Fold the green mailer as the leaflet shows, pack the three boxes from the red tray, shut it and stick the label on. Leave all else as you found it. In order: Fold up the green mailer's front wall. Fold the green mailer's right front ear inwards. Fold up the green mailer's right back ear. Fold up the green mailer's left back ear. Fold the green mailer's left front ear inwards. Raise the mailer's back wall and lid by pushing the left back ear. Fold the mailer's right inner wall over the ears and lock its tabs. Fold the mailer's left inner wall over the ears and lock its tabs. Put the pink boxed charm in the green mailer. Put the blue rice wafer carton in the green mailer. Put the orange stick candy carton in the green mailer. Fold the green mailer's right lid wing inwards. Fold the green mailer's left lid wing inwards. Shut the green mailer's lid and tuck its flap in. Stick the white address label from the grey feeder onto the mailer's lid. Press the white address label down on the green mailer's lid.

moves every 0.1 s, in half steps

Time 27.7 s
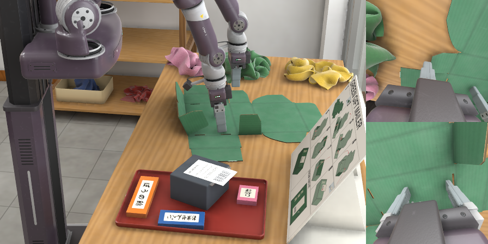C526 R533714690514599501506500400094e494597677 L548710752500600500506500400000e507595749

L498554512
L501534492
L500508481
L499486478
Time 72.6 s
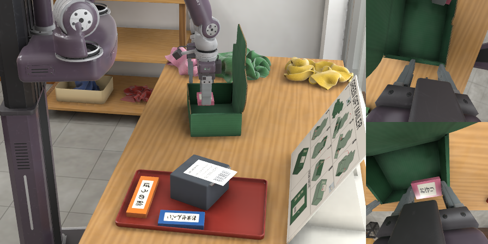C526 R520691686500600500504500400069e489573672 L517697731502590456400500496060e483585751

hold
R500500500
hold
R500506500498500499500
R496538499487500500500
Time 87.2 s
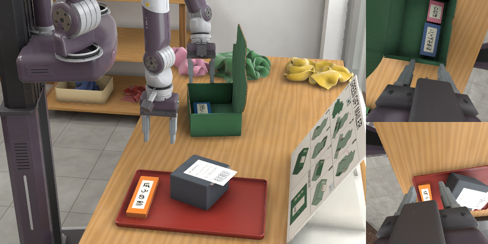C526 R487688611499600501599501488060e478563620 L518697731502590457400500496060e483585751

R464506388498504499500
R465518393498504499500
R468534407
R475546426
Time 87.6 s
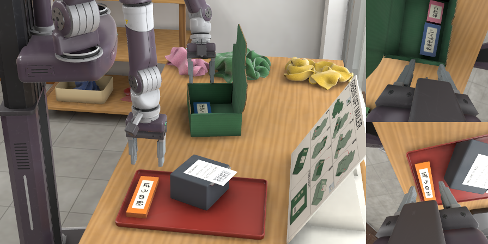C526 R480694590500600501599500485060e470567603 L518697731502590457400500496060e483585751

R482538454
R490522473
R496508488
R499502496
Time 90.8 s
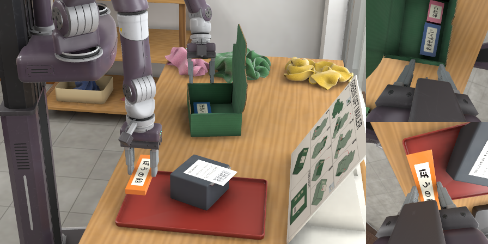C526 R478695584501600499599499485049e468570598 L518697731502590457400500496060e483585751

R521426545502498501500
R534460573501496503500
R545486596501494503500
R550498608502494501500
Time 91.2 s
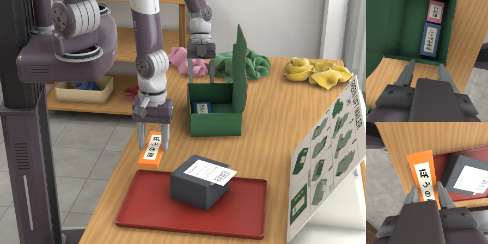C526 R485685598500600499599500488049e472561611 L518697731502590457400500496060e483585751

R550502612500494500500
R550502612500494500500
R550502612503494499500
R550504612503494499500
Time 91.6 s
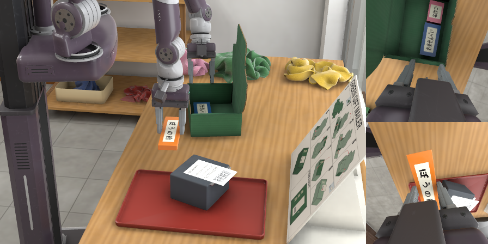C526 R496686625500600499600500492049e481560628 L518697731502590457400500496060e483585751

R552504613
R552502613500494500500
R550502612502494501500
R550502612503494499500
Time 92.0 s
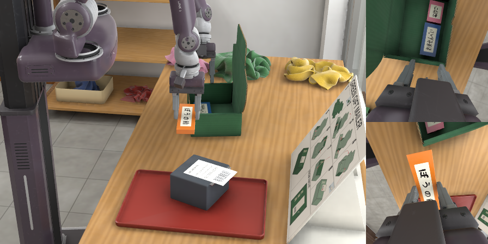C526 R506686645499600499600501496049e488562646 L518697731502590457400500496060e483585751

R552502613503494499500
R552504613503494499500
R553504611503494499500
R551502610502494501500
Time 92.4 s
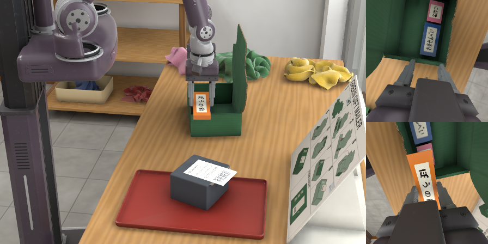C526 R518687672500600499600500501049e490566663 L518697731502590457400500496060e483585751

R551502610502494501500
R551504610503494499500
R548508601
R540512588
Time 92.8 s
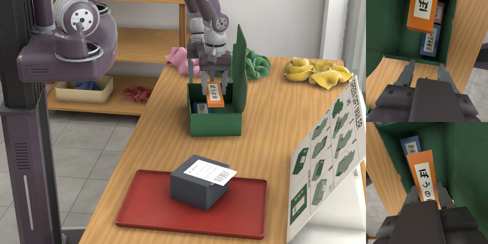C526 R528689695500600499600500504049e492573676 L518697731502590456400500496060e483585751

R526510560
R514504532
R507500515
R504500508
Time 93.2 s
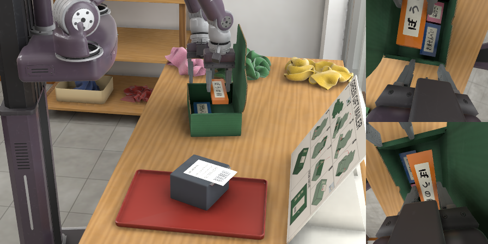C526 R531690701500600500600500504049e493578681 L518697731502590456400500496060e483585751

hold
hold
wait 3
R499500497
hold
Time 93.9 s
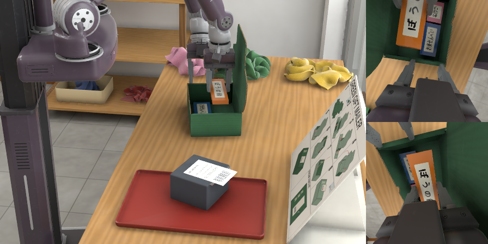C526 R531690701500600500600500504049e493578681 L518697731502590456400500496060e483585751

hold
hold
R517534500499500485500
R532572498500500470500
R523588500501500479500
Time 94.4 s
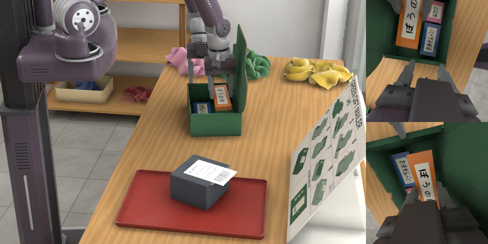C526 R534698701510599500599490504049e494583682 L518697731502590456400500496060e483585751

R508586501503500492500
R502562501
R501532498501500498505
R501512498
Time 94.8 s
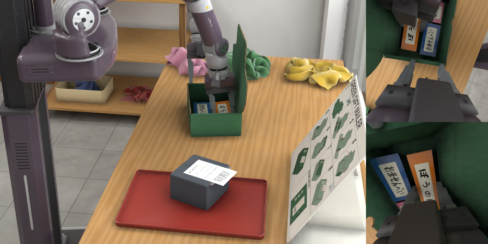C526 R536711702513599501599487504049e497594684 L518697731502590456400500496060e483585751

hold
R500500500
hold
hold
R492450499 L498514495
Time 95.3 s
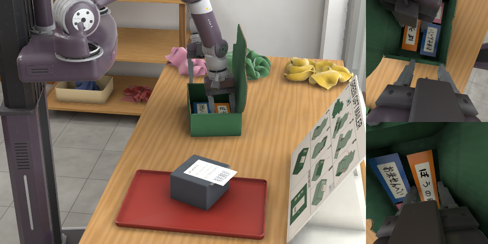C526 R536712701514599501599486504054e497595684 L518697731502590456400500496060e483585751

R484404497500500500460 L497516490
R481398481503500503460
R481418457506500508460
R487450421513498513486
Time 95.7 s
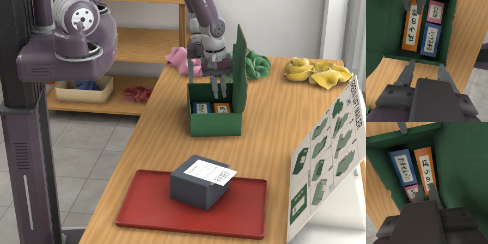C526 R532694699513599502599487503014e493577679 L518697731502590456400500496060e483585751

R490476393518498517500
R492486381519498517500
R494486382520498511500
R498480383518498498500
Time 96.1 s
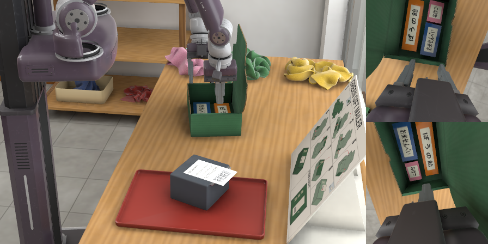C526 R531688674502599517600497504000e495572658 L518697731502590457400500496060e483585751

R502472384515498486500
R512468390513500481500
R527468402511500480500
R559468432
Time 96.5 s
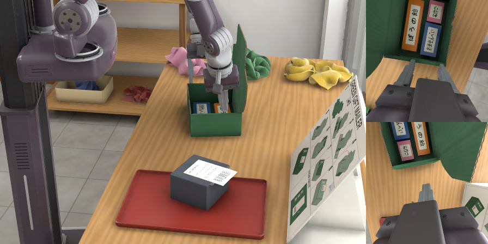C526 R533682653512596527599486504000e490568639 L518697731502590457400500496060e483585751

R589468463501500496500
R597474495
R586480515
R557486518
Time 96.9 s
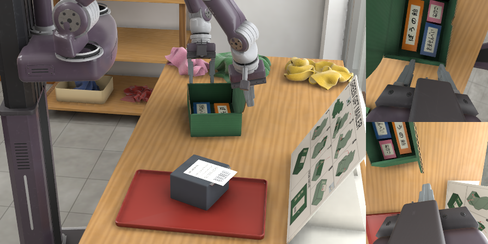C526 R553676648515595528599483504000e496572638 L518697731502590457400500496060e483585751

R532492511
R515496505
R508498503
hold
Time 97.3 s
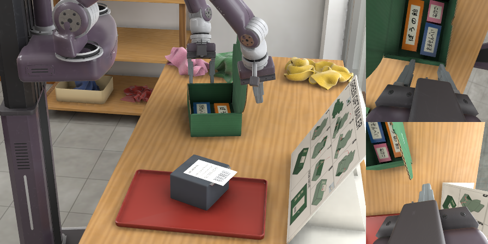C526 R557674650515595528598483504000e498574639 L518697731502590457400500496060e483585751

hold
hold
R497496533
R494494561
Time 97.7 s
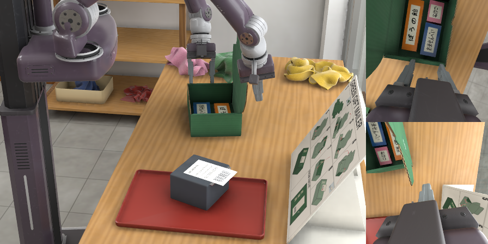C526 R557674653516595528598483504000e498573641 L518697731502590457400500496060e483585751

R476496547
R461498516502498501513
R461498502506498500500
R472502503513496500529
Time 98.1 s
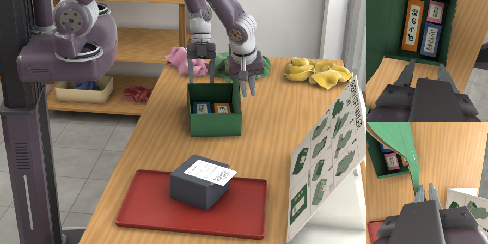C526 R551674659516594530598482504013e494569644 L518697731502590457400500496060e483585750

R479504512518496502500
R484508522520496503519
R487510532521496501500
R490510541521496501504
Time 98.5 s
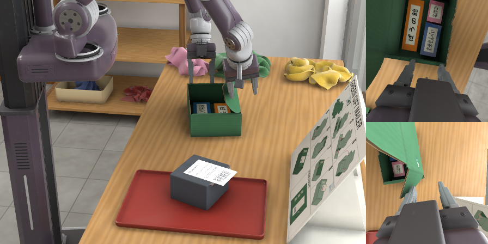C526 R547675664513588545598483505061e494571642 L518697731502590457400500496060e483585751

R492510548521498501500
R493510551521498501500
R496510547521498501500
R500510542519498500500
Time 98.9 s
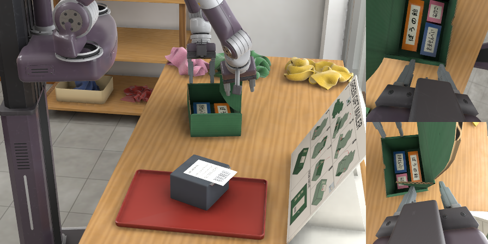C526 R545677674511581558598483504061e496576643 L518697731502590457400500496060e483585750

R499506534513498500500
R496502524509500499481
R494500517504500499500
R494500513502500501473
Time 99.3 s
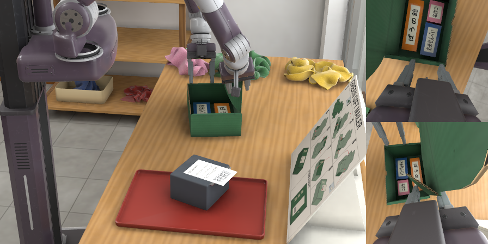C526 R544678679511578562598483505029e497578644 L518697731502590457400500496060e483585750

R496502507
R497502503
R497500501
hold
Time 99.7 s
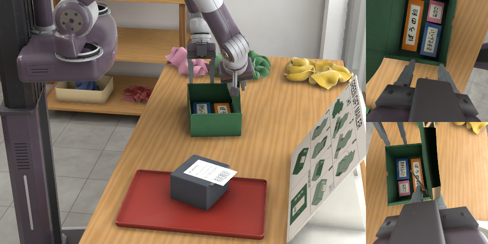C526 R544678679510578562598483505026e497578645 L518697731502590457400500496060e483585750

hold
R500500500500500500490
R500500500500500500490
R500500500501500498490
R500500500501500498492
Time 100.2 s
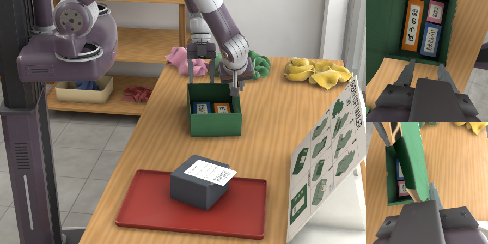C526 R543678679510578562598483505010e497578645 L518697731502590457400500496060e483585750

hold
hold
R502500501500502500500
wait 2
R496500499497502501521
